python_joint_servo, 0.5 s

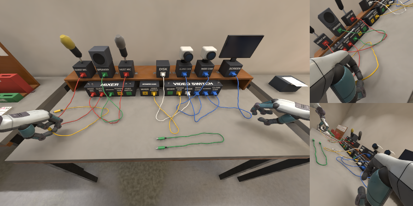R joints 134 102 -114 106 155 -46 -86, 565 -503 66, 30 40 -87, 52 69 50, 10, tips 24 37 134, 26 80 135, 9 54 93. L joints 97 108 -79 131 84 -35 1, 491 475 41, 2 2 -100, -91 40 -1, 0, tips 24 -47 133, 28 -67 136, 9 -54 84. Torso joints 327. Base. Head 0 45. Camera 247 0 479, 71 0 -71, 0 -100 0
right.servo_j([2.330, 1.783, -1.988, 1.851, 2.701, -0.810, -1.509])
right.gripper.move(0.010)
right.move_thumb(0.024, 0.037, 0.134)
right.move_index(0.026, 0.080, 0.135)
right.move_middle(0.009, 0.054, 0.093)
left.servo_j([1.688, 1.893, -1.380, 2.289, 1.466, -0.619, 0.022])
left.gripper.move(0.000)
left.move_thumb(0.024, -0.047, 0.133)
left.move_index(0.028, -0.067, 0.136)
left.move_middle(0.009, -0.054, 0.084)
torso.move(0.327)
base.move(0.000, 0.000, 0.000)
head.move(0.000, 0.785)

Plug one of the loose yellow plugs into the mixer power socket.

right.servo_j([2.330, 1.782, -1.990, 1.849, 2.702, -0.809, -1.511])
right.move_middle(0.009, 0.054, 0.092)
left.servo_j([1.715, 1.759, -1.341, 2.345, 1.638, -0.725, -0.299])
left.move_thumb(0.025, -0.051, 0.131)
left.move_index(0.028, -0.063, 0.133)
left.move_middle(0.009, -0.055, 0.086)
